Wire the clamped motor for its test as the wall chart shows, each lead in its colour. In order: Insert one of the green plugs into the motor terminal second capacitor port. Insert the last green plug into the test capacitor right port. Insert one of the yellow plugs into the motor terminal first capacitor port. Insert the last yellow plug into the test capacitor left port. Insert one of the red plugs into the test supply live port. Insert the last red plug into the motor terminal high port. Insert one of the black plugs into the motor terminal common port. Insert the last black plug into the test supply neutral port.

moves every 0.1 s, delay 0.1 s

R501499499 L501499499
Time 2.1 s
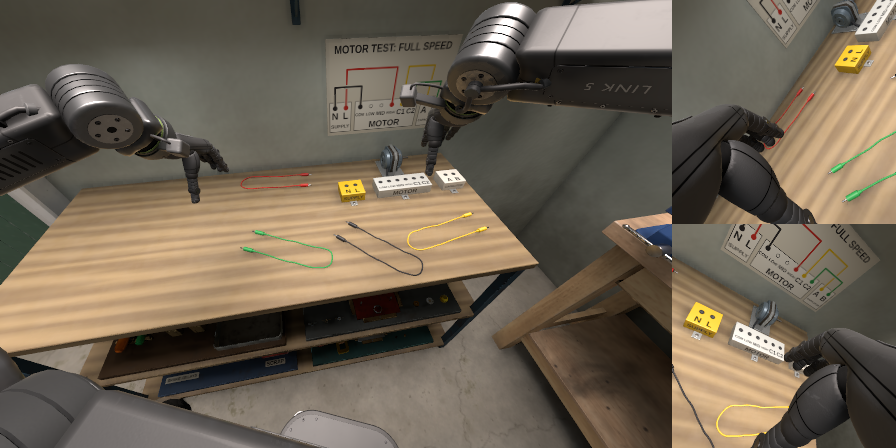C547 R542563352500600500521500598081t513490603i518589604m503590605r489590602l476588586e592513275 L437575347500600500479500402081t513510603i518411604m503410605r489410602l476412586e377545274 E512547

Rm500499500
Ri498500500m500484499r500491501l500498501
R501500498i496500500m500463488r500464495l502480506
Ri496500500m501454468r502447472l505455497
Rm502466464r502458456l506449473
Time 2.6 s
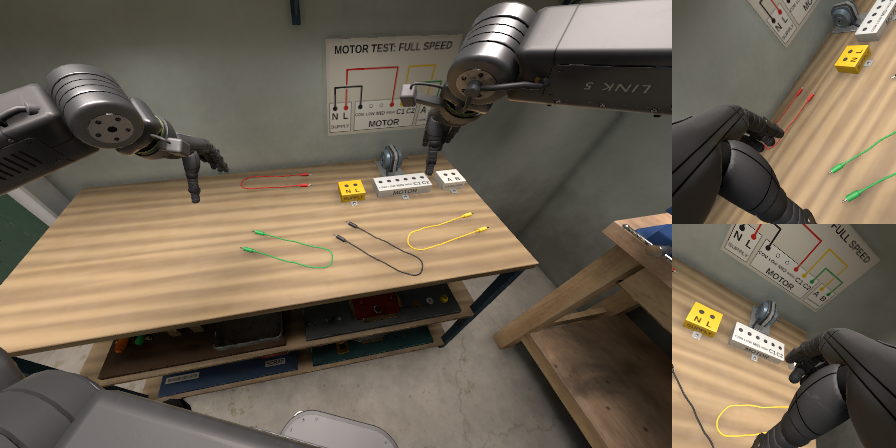C547 R542563352500600500521500598072t513490603i515589604m503560598r489563601l478574591e592513275 L437575347500600500479500402081t513510603i518411604m503410605r489410602l476412586e377545274 E512547

Rm501486474r502482464l503470461
Rl501491470
Rm500499495l500500489
Rm500500496r500501496l501500496
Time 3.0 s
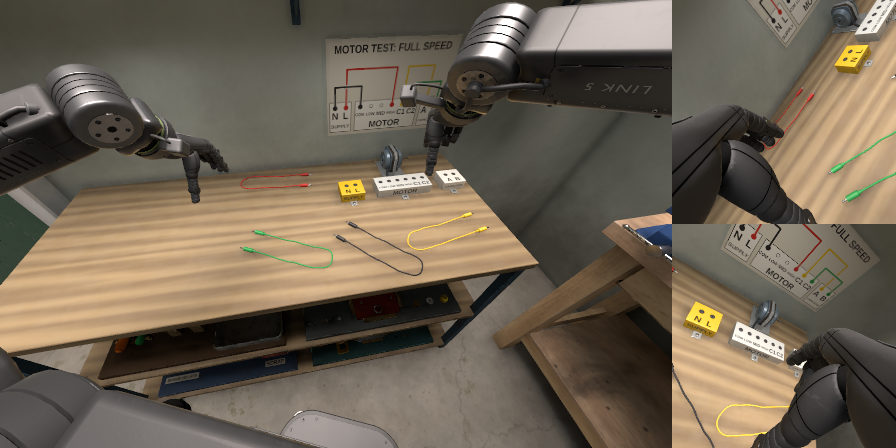C547 R542563352500600500521500598060t513489603i513588604m505537566r491533559l482532553e592513275 L437575347500600500479500402081t513510603i518411604m503410605r489410602l476412586e377545274 E512547

B503501505
Rr500500498 B509502517
B518505534
B527508550
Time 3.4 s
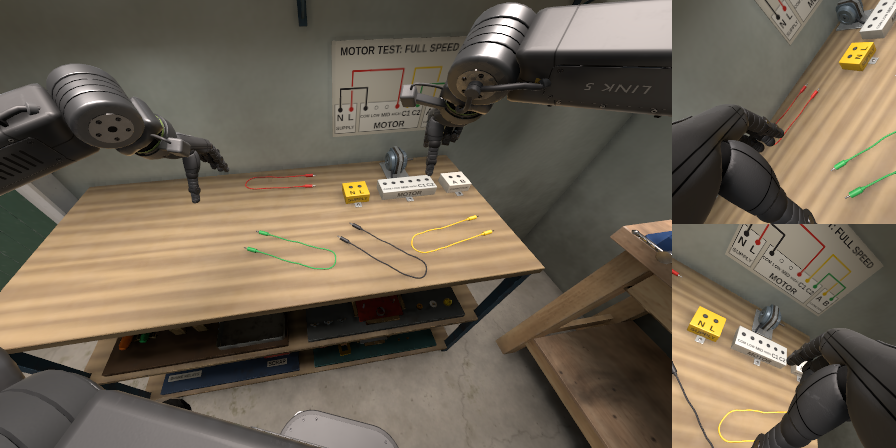C547 R542563352500600500521500598060t513489603i513588604m505537562r492534556l482532551e592513274 L437574348500600500479500402081t513510603i518411604m503410605r489410602l476412586e378545276 E512547

B533510562
B536511569
B537512570
B535512566
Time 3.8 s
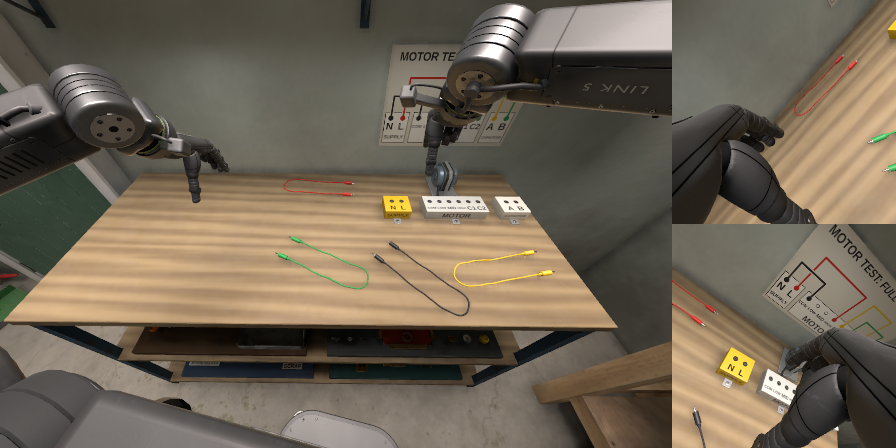C547 R542564352500600499521501598060t513489603i513588604m505537562r492533556l482532551e593513270 L437575347500600500479500402081t513510603i518411604m503410605r489410602l476412586e379544275 E512547

B530510557
B523507545
B515504529
hold
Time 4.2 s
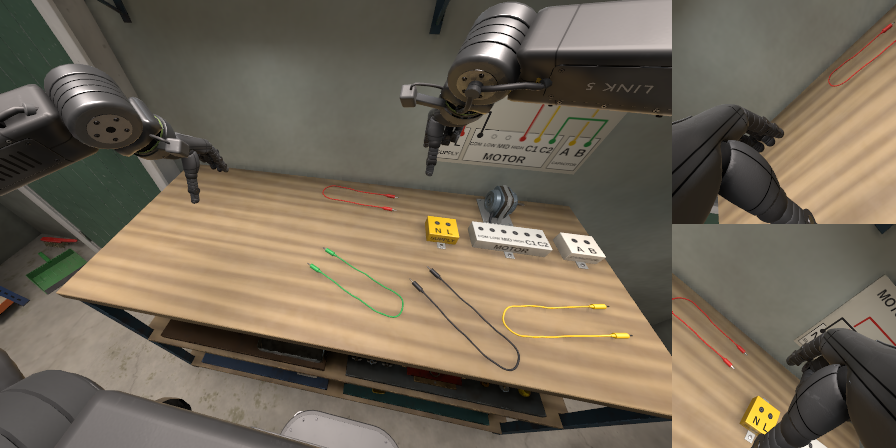C548 R542563351500600499521501598060t513489603i513588604m505537562r492533556l482532551e593513271 L437575347500600500479500402081t513510603i518411604m503410605r489410602l476412586e378545273 E512547

hold
B500500500
E490502
E466505
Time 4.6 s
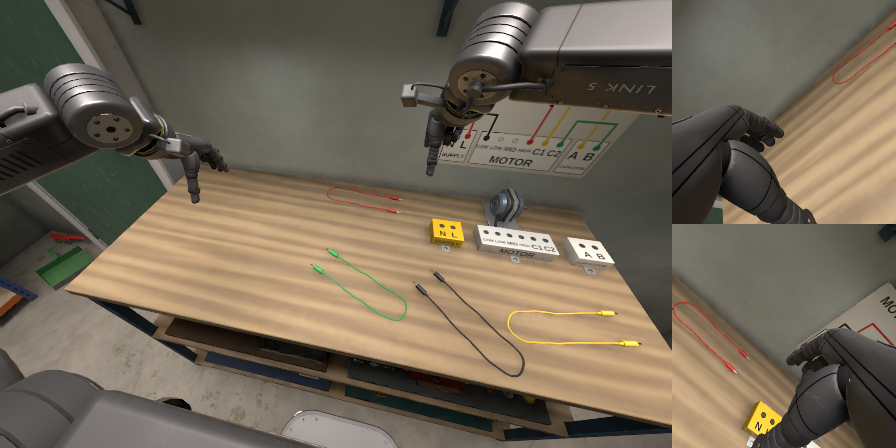C547 R542563352500600500521500598060t513489603i513588604m505537562r492533556l482532551e592513275 L437574347500600500479500402081t513510603i518411604m503410605r489410602l476412586e377545274 E512547

E438509
E421511
E428511
E453507
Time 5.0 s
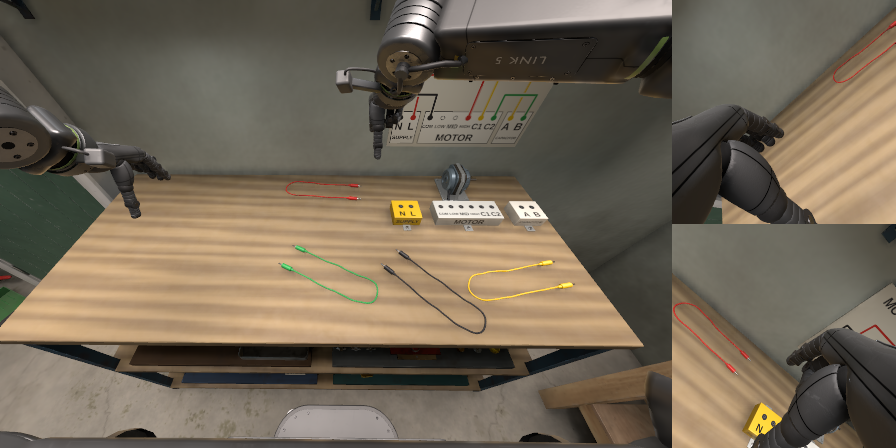C549 R512563359500600499497501600060t513489603i513588604m505537562r492533556l482532551e579512296 L411574329500600500503500400081t513510603i518411604m503410605r489410602l476412586e371544244 E498549

hold
hold
hold
hold
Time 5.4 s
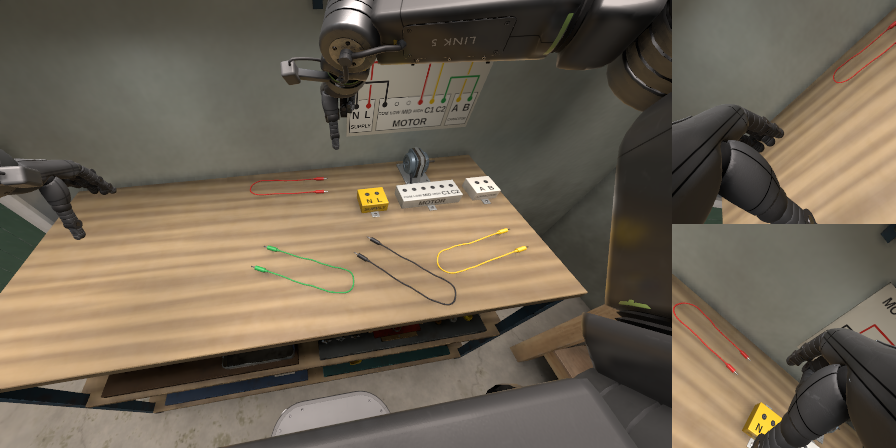C550 R497562360500600500485500599060t513489603i513588604m505537562r492533556l482532551e570512305 L400574319500600500515500401081t513510603i518411604m503410605r489410602l476412586e370544229 E491550

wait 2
R498505497500501501500t500504501i499496501
R494513496500503502500t500508501i499491498
R488526492501506505500t500511497i500488492
R482538490501508507500t500512490i500490488
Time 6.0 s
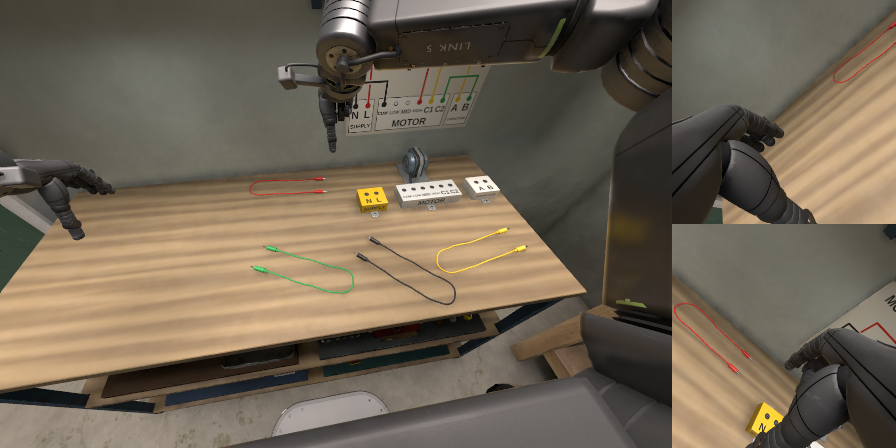C550 R495565359499600500487500599050t513496604i512579605m505537562r492533556l482532551e570512306 L400574319500600500515500401081t513510603i518411604m503410605r489410602l476412586e370544229 E491550

R475551486501511509500t500512487i501491489
R470560484501513511500t500510490i501490494
R468565482501514512500t501511494i501490497
R467567482502514513500t501510498
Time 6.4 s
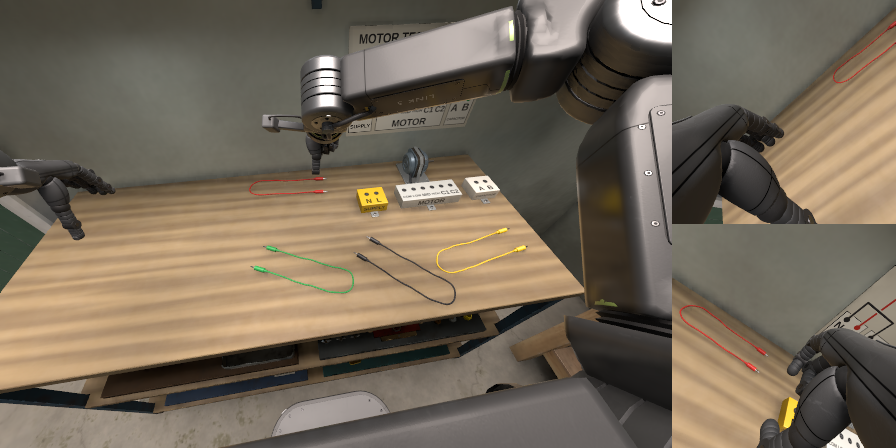C550 R487581356489599502499498600028t513511592i514565592m505537562r492533556l482532551e564517310 L400574319500600500515500401081t513510603i518411604m503410605r489410602l476412586e370544229 E491550

R467568481502514513500t500505500i500495500e462535518
R466568481502515513500t500502500i500496500
R466568481501514513500
R466567482501514513500t500501500
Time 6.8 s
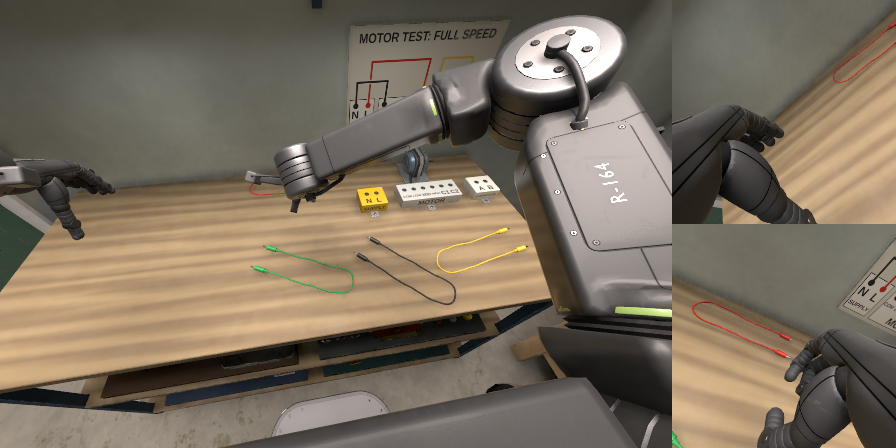C550 R475603350476597506516497599017t514518591i514559592m505537562r492533556l482532551e552527316 L400573319500600500515500401081t513510603i518411604m503410605r489410602l476412586e370543229 E491550

R469567483501513512500
R473564485502512510500t500505498i501493497m500500499r500500499l500501499
R480558488502509508500t500502500i500499500m501500500l500500499
R486549491501507506500t501505499i501496499l500500499
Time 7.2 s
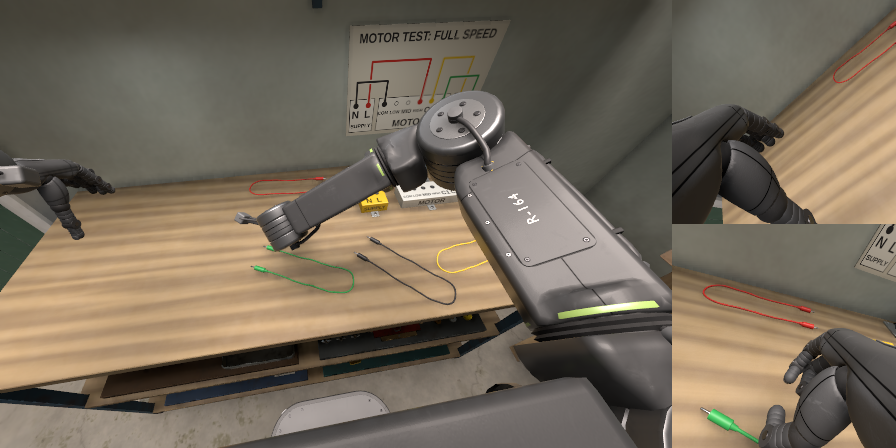C550 R465625345466593511530499595012t514521590i515555590m505537561r492533555l482533550e539545319 L400573319500600500515500401081t513510603i518411604m503410605r489410602l476412586e370543229 E491550

R493536494501505504500t500500501i499503501m500500501l500500501
R498525497500503503500
R500513498
R501506499t500499500
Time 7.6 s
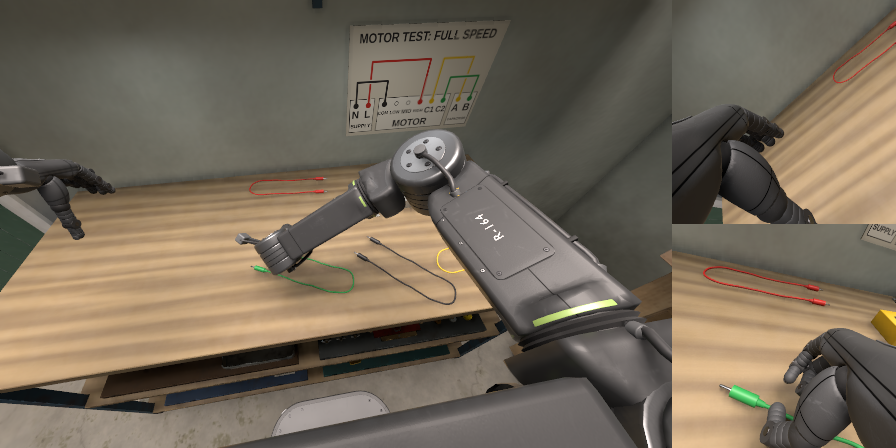C550 R462637344462592514535500594012t514522591i514557591m505537562r492533555l482533551e533556318 L400573319500600500515500401081t513510603i518411604m503410605r489410602l476412586e370543229 E491550

Rl500500499
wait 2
Rr500500501
hold
R502498499
hold
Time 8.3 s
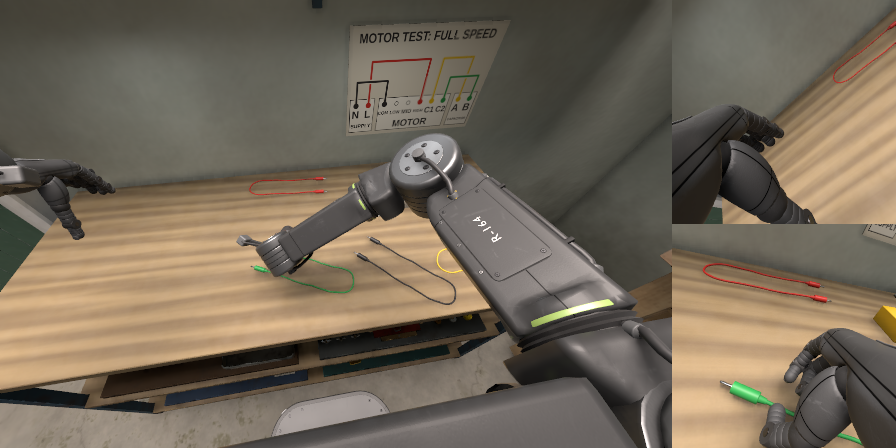C550 R462638344462591514535500594013t514521591i514557591m505537562r492533556l482533550e533558318 L400573319500600500515500401081t513510603i518411604m503410605r489410602l476412586e370543229 E491550

hold
hold
R498501501
R494504502501499500500t500504499i500497499r500501499
R488509504501498500500t500501500i500499500e489513496
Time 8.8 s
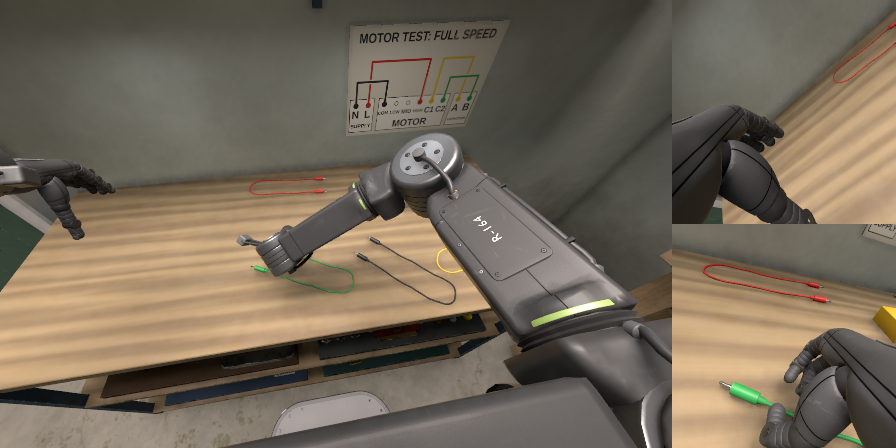C550 R461638344462591514535500594013t514521591i514557591m505537562r492533556l482533550e533558318 L400573319500600500515500401081t513510603i518411604m503410605r489410602l476412586e370543229 E491550

R485513505t501504499i501496499m500500499r500500499e490521495
R487514505500498500500t500499500i500500501m500499500r500500501e493525495
R492514503m500500501r500500501e498524496
R496511501m500500501e501520497
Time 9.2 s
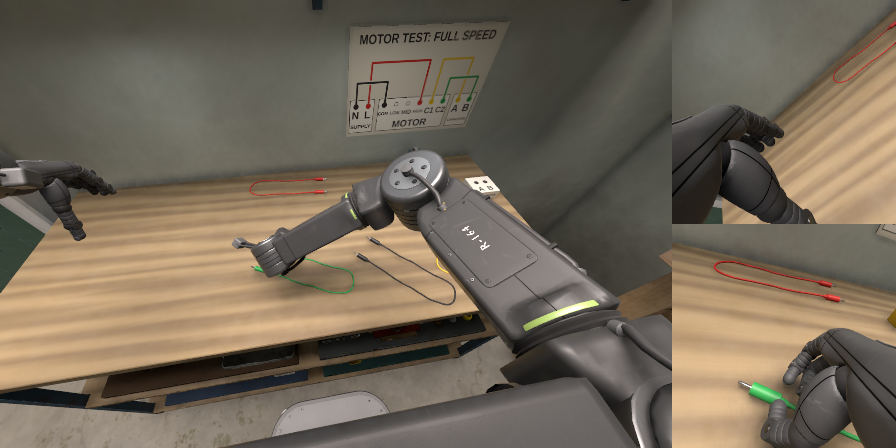C550 R457643346462592513533500594009t514524590i515555591m505536562r492534555l482533550e531563317 L400574319500600500515500401081t513510603i518411604m503410605r489410602l476412586e370544229 E491550

R499509500e502515498
Re502512498
hold
hold
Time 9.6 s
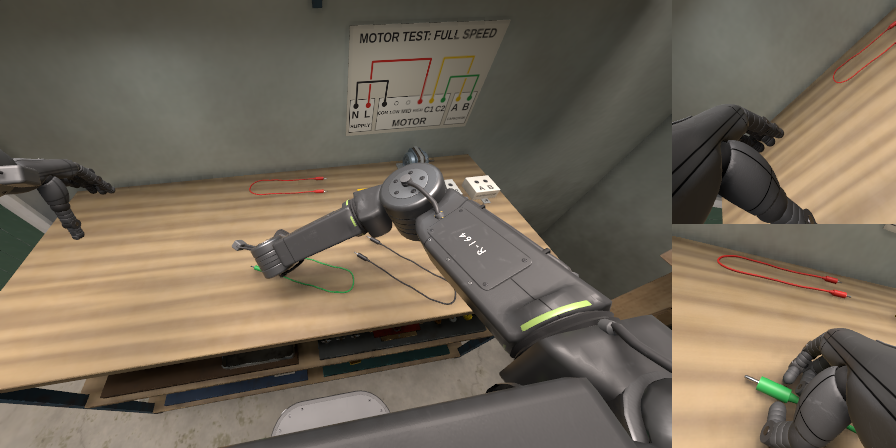C550 R456645346462592513533500595011t514523590i515556592m505536563r492534556l482533550e531568316 L400573319500600500515500401081t513510603i518411604m503410605r489410602l476412586e370543229 E491550

Rt500502500i500497500
Rt500505500i500495500
Ri501495500
Ri501495500
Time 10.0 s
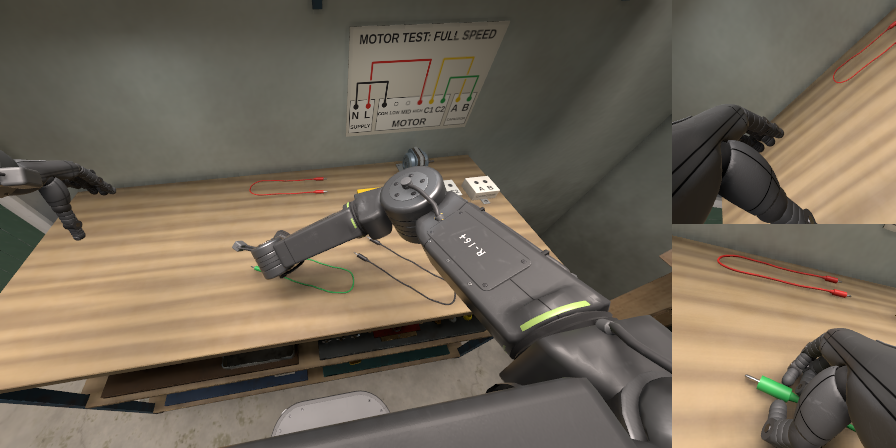C550 R456646346462592513533500594006t514525590i515553592m505536563r492534556l482533550e531570316 L400574319500600500515500401081t513510603i518411604m503410605r489410602l476412586e370544229 E491550

Ri501495500
Rt500501500i500495500
Rt501500499i500498498
Rt501505497i501494496m500500498r500500498l501500499
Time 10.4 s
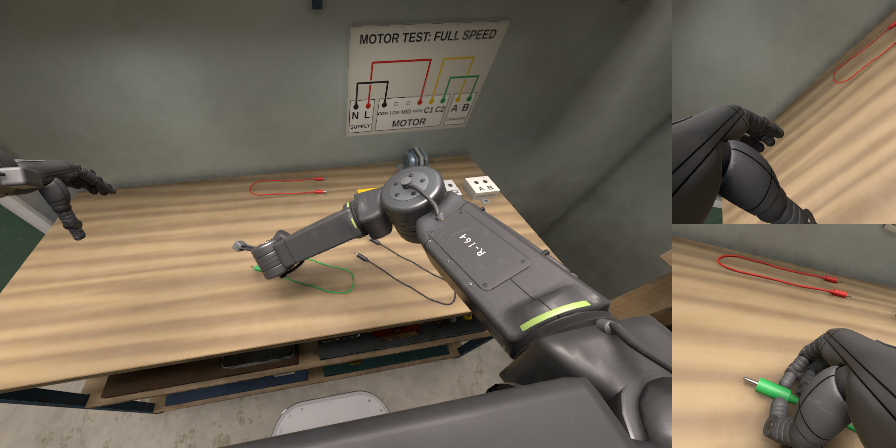C550 R456646346462592513533500594003t514527591i515548593m505536563r492534556l482533550e531570316 L400574319500600500515500401081t513510603i518411604m503410605r489410602l476412586e370544229 E491550

Rt501510495i502491494m500500497l501500498
Rt501510495i502491494r500500497
Rt501511495i502489494m500500497l500500498
R501497499r500500498l500500498
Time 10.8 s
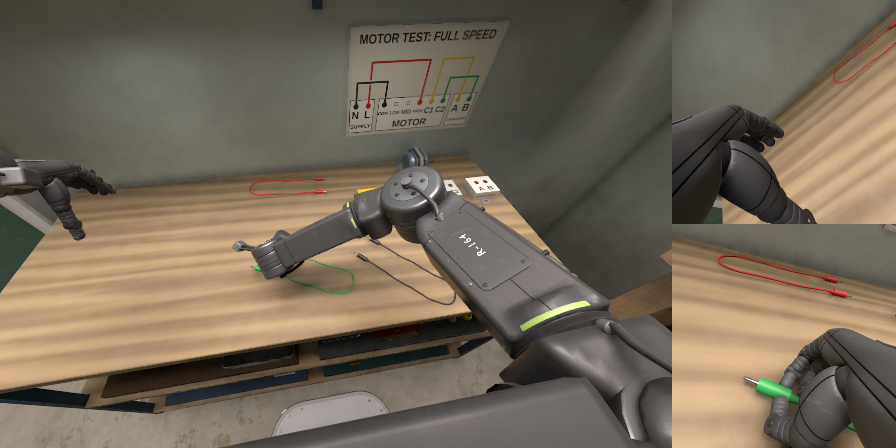C550 R456646346462592513533500594001t514528589i516547591m505537560r492534553l482533548e531570316 L400574319500600500515500401081t513510603i518411604m503410605r489410602l476412586e370543229 E491550

R501494499m500500497r500500498
R501484499r500500498l501501498
R501475499
R501470499m500500498r500500498l500500498
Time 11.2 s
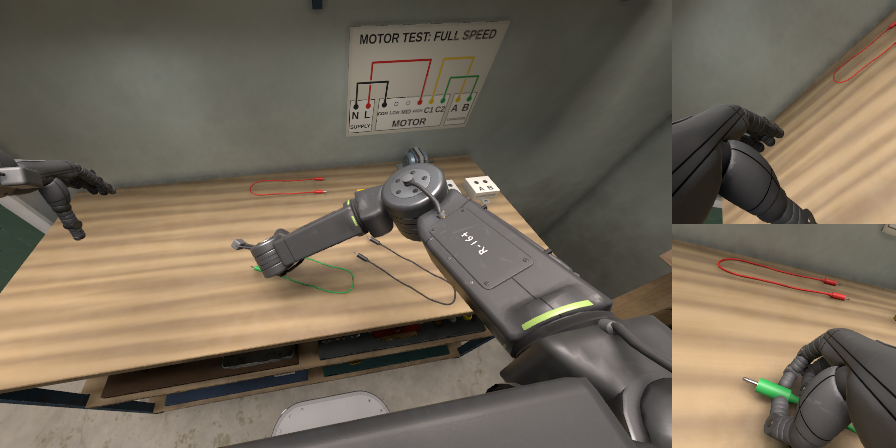C550 R456643346462592513533500595001t514528590i516547591m505537557r492534551l483534545e532568316 L400574319500600500515500401081t513510603i518411604m503410605r489410602l476412586e370543229 E491550

R501471499
R501480499m500500498r500500498l500500498
hold
hold
